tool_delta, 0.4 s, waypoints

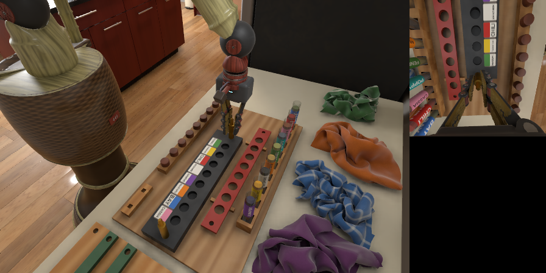R 63 513 556, -1 100 0, -87 -1 49, 16. Camera 595, -3 70 71, 100 4 0

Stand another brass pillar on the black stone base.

R500500505500500500520
